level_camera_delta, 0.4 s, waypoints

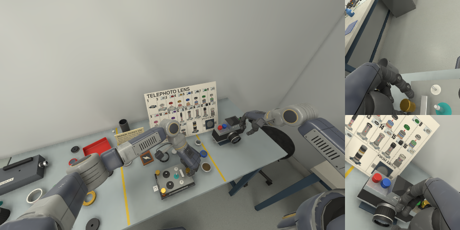R 344 511 410, 0 100 0, -28 0 96, 21, tips 14 29 124, 23 64 125, 7 65 125, -10 40 66, -21 39 60. L 71 627 270, 0 100 0, -81 0 59, 5, tips 1 -32 125, 29 -59 126, 6 -45 71, -10 -42 63, -21 -40 57. Base. Camera 702, 0 71 71, 100 0 0

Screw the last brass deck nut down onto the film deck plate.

R500500500500500500500t500500500i500500501m500500500r500500500l500501499 L499500500500500500506t516503499i487497500m500500499r500500500l500500500 B500500500
